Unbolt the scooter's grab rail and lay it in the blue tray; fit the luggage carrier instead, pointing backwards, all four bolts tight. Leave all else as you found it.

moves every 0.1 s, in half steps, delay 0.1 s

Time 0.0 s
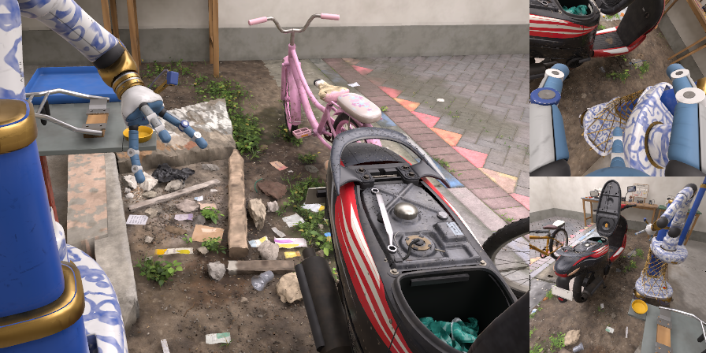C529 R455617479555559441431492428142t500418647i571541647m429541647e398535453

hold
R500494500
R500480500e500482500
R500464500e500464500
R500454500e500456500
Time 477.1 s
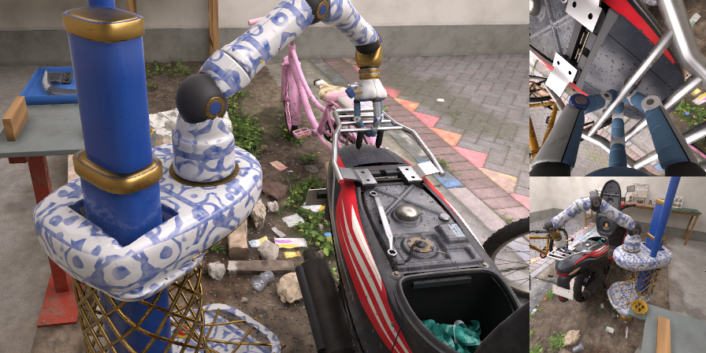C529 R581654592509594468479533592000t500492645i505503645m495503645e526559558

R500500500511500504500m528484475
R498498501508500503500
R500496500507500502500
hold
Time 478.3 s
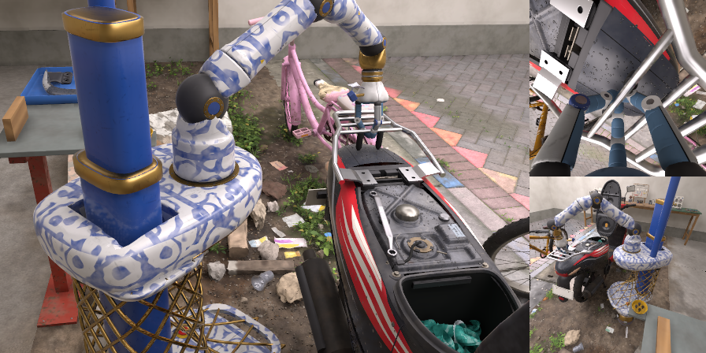C529 R580655592507597475479526594000t500493645i505503645m495503645e527558555

R495494504
hold
hold
hold
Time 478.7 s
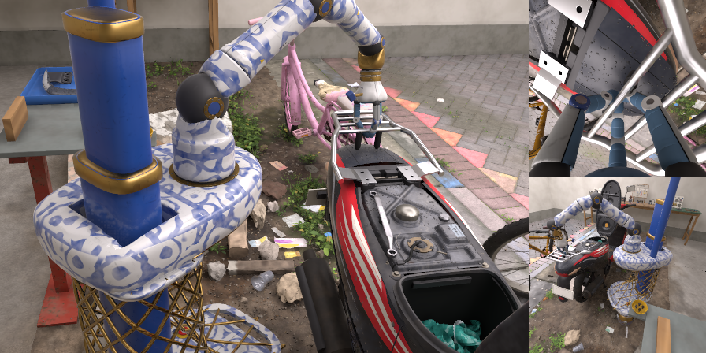C529 R580655593507597475479526594000t500493645i505503645m495503645e527558555

R500496500t500518489i475485479m524486480
R500498500t500515491i478487483m520488484
R500502500t500513493i481489486m518489487
R499502498t500511493i482490487m516490488
R499502498t500511494i484490488m515491489
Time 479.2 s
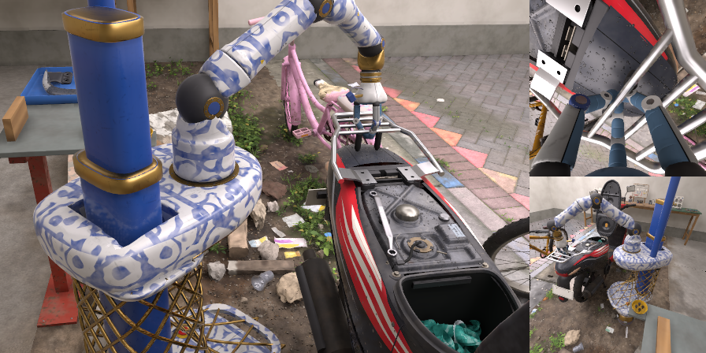C529 R580656593507597475479526594000t500492645i505503646m495503645e527558556

R499502498t500510494i485491489m514491490
R500504500t500509495i485491490m514492491
R500494500i486492490m513492491
Ri486492491
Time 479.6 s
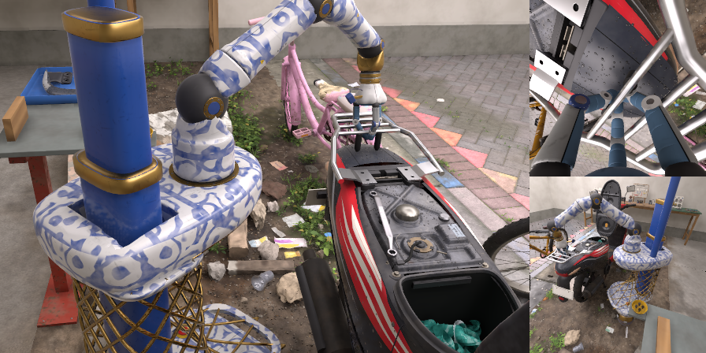C529 R580656593507597475479526594000t500492645i505503646m494503645e527558556

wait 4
R500496497m513493492
Rt500508496
R499498498
hold
hold
R500494500
hold
hold
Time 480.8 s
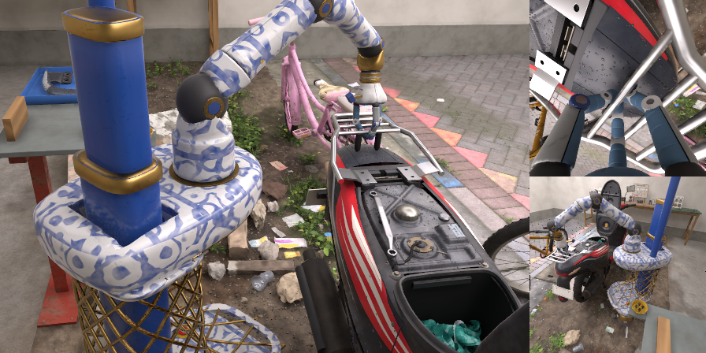C529 R580656593507597475479526594000t500492645i505503646m494503646e527558556

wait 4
Ri487492491m512493491
Ri488492491
R499500498t500505496i491494493m508495493
Rt500496499i503500498m497501498
Rt500486501i515507501m485507501
Rt500484502i518509501m483509502
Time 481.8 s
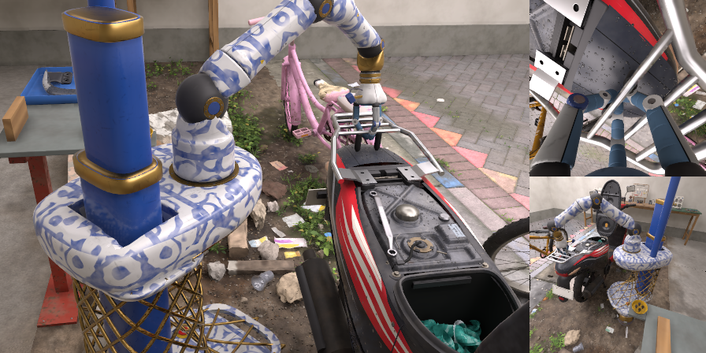C529 R580656593507597475479526594006t500487645i508505645m492505644e527558556

R500498500t500488502i518509502m483508503
Ri514507501m487506502
Rm490504502
Ri507502501
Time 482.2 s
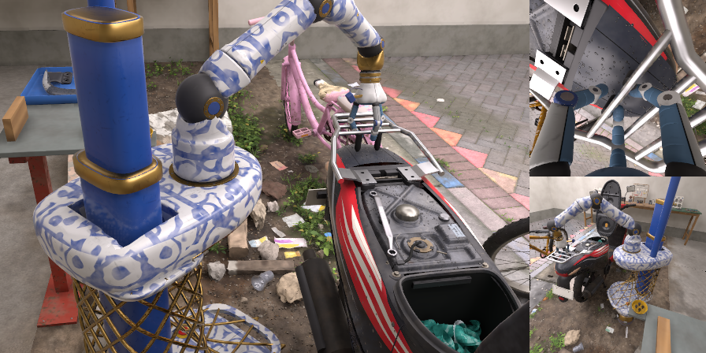C529 R580656593507597475479526594039t500475647i524516646m476515647e527558556

R499498498i504500501m495500501
R500492500i502498501m498498500
R500484503m500497500
R498474504i499497501m502497500
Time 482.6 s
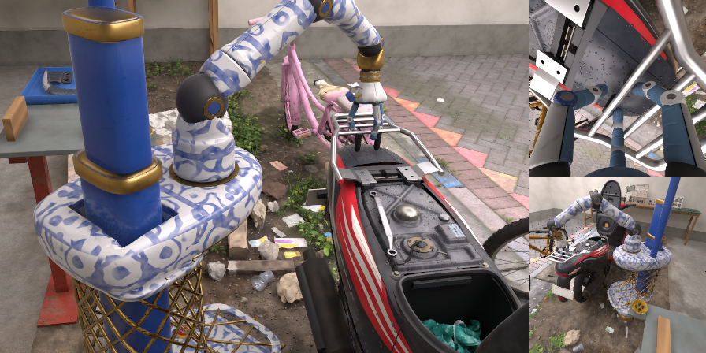C529 R580654593507597475479526594042t500475647i526516647m473515647e527558556

R497464508i498496501m503497500
R496456511i497496500m504497500
R496454511i496498499m504498499
R498454513m503499499
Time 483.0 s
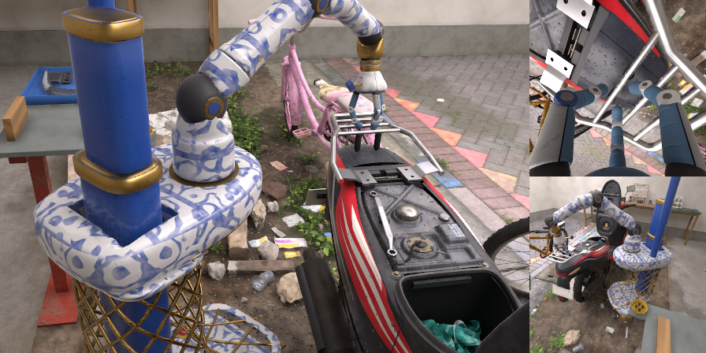C529 R579646595507597475479526594036t500475647i524512647m477512647e525555555

R498462510
R498472507
R498486504
R498496501
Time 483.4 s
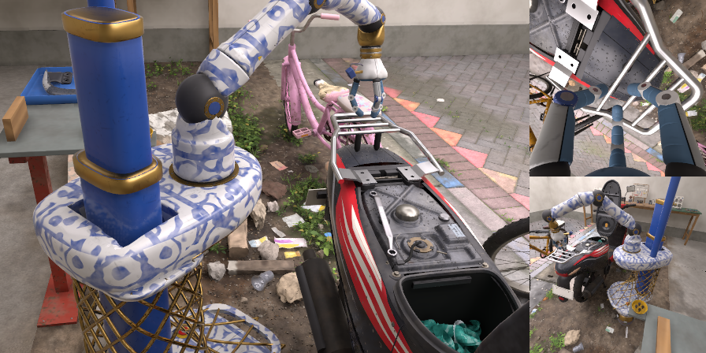C529 R579640597507597475479526594034t500475647i522512647m479512646e523554555

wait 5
Rt500497501i502502501m498502501
Rt500484504i514509504m486509504
Rt500465505i531519505m468519505
Rt500455501i542525500m457525500
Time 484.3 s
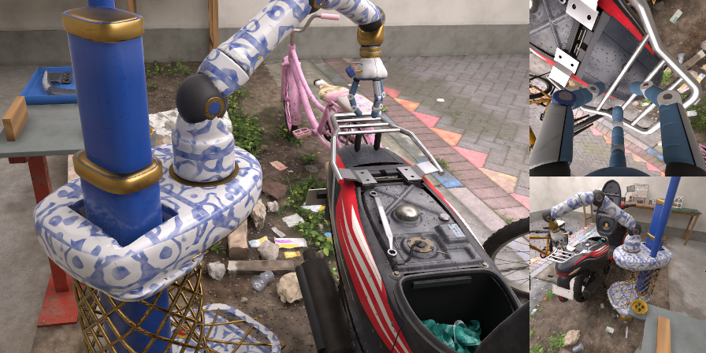C529 R578640597507597475479526594065t500459651i535520651m466520651e523554555

Rt500461496i536521496m463521496
Rt500475494
hold
hold
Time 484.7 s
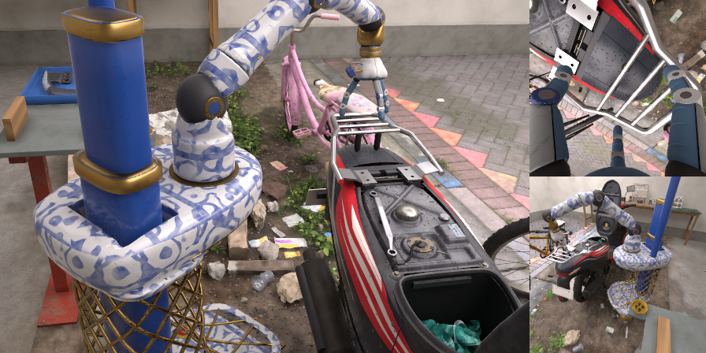C529 R578640597507597475479526594142t500419647i570540648m430540647e523554555

Rt500499500
hold
R494498500512498505500
R485496497540492513500
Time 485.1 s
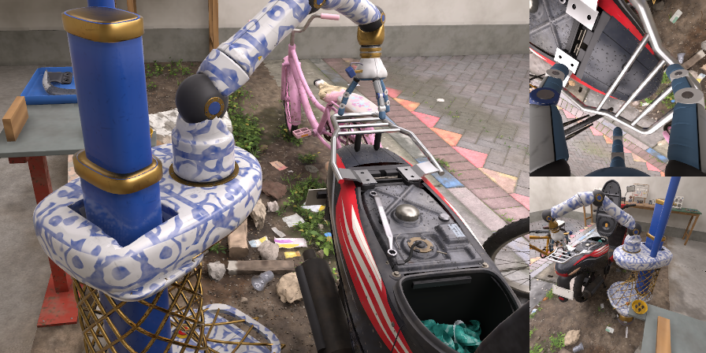C529 R578640597505597478478522595142t500418647i570541647m429541647e523552554

R469490498549486511500t500506500i496498500m504498500
R445486500534484500500t500511500i491495500m509495500
R420488508521482487500t500512500i491495500m510495500
R401490511521482479500t500509499i492495499m509495499
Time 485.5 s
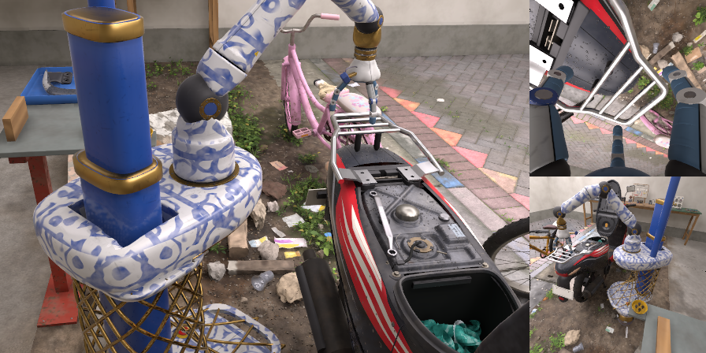C529 R567638599507600505466497594128t500428647i562536648m437536647e517539540

R389492512526482475500t500506499i492495499m509495499
R384496516527482476500t500505500i492495500m509494500
R382498523527480479500t500505500i491494500m510494500
R385498529524480482500t500506500i490494500m510494500
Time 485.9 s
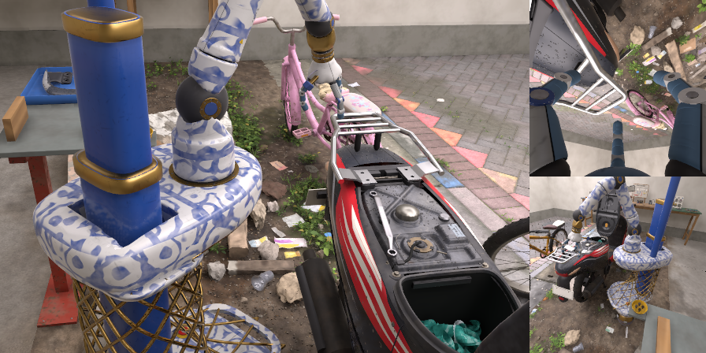C529 R543637603523594527452487587108t500436647i553530647m448530647e496526534

R387498534522480486500t500507500i491495500m510494500
R391496539519478491500t500508500i490495500m510494500
R391496542513478497500t500508500i490494500m510494500
R392498543506478500500t500508500i490494500m510494500
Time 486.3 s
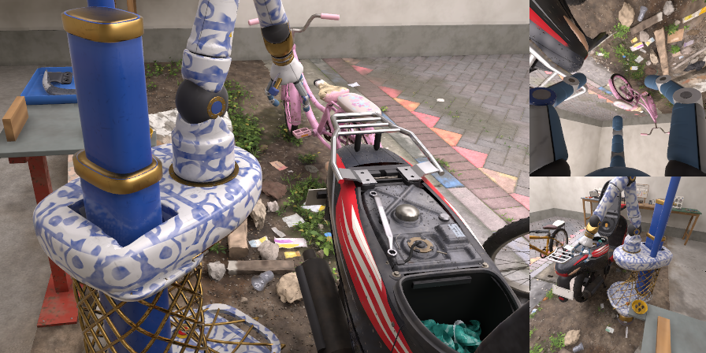C529 R518635612524587543438480575083t500445646i541524647m460523647e482522533

R393498542503478503500t500508500i490494500m510494500
R390498537501476504500t500509500i489494500m511494500
R390500532501476504500t500512500i489494500m511494500
R386500527500476503500t500512500i489494500m511494500
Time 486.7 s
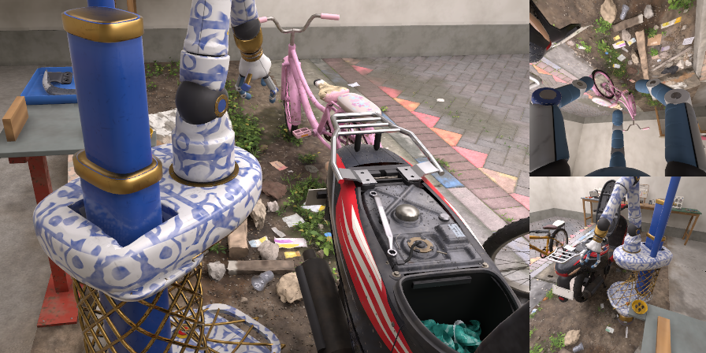C529 R494635620515587548426478563057t500456646i529517647m472516647e477522535

R386500522500478503500t500512500i489493500m511494500
R387500513501478504500t500512500i490494500m507496500
R385502505501476504500t500512500i494497499m505497499
R385504499501476504500t500512500i496498499m503498499
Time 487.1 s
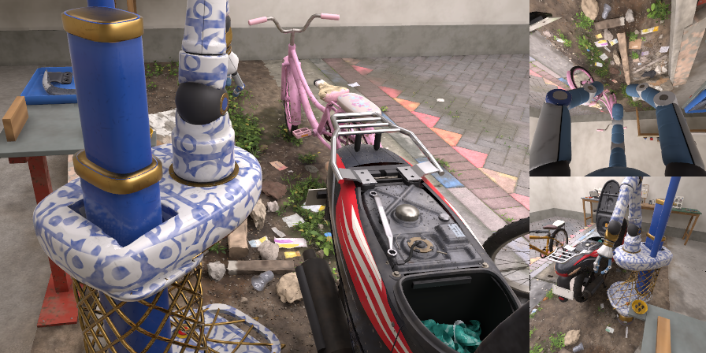C529 R469635623505587550417476550031t500472647i518510647m482511647e472522537

R384504495498478504500t500505499i495497498m504498498
R385504489490478504500t500511495i482489491m518489491
R385506483481478503500t500503500i500499500m501499500
R386506482476478503500t500506498i494496497m506497497
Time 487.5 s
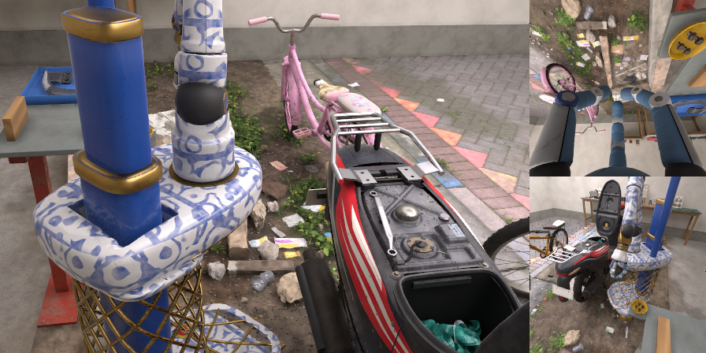C529 R444636621496590543410478537007t500483644i507504642m492504642e468523540

R391510481470478499500t500515494i485492490m514492491
R401520483468478496500t500499502i506504503m494503503
R413532485465480493500t500495504
R427546492464480489500
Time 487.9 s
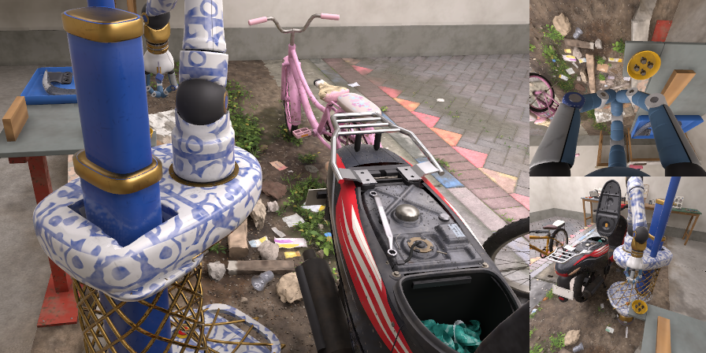C529 R422640617494598520404489527011t500485645i511506645m489506644e467529555

R441558499467482489500
R453568504475482493500
R464568505485484495500
R471560504495484497500m500501500
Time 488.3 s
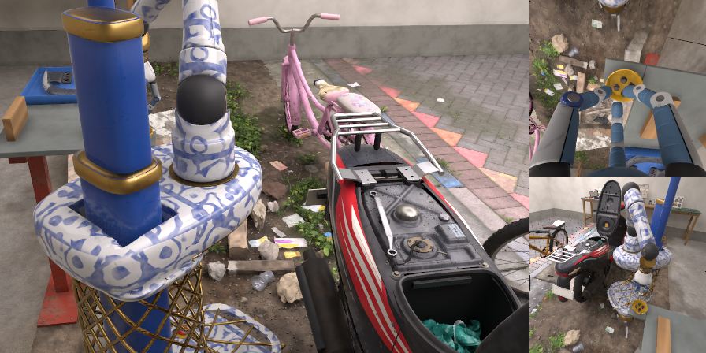C529 R411654617500600500401500515020t500482647i516509647m484508646e460543574

R477546501500488500500
R484532500501494502500
R492518499
R497506500
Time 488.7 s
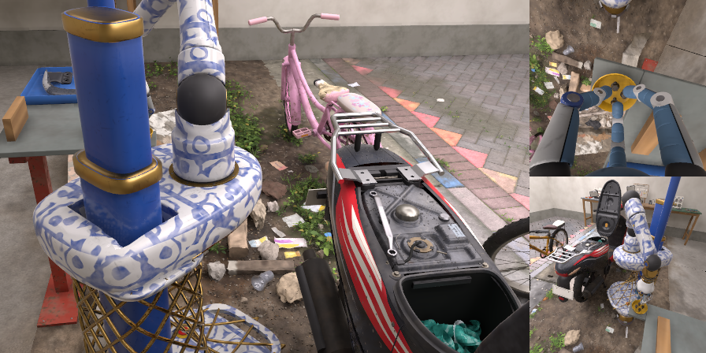C529 R407662617500600500400500509020t500482647i516509647m485509646e457548578

R500500500
hold
hold
hold
hold
R501500502
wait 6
R501506502
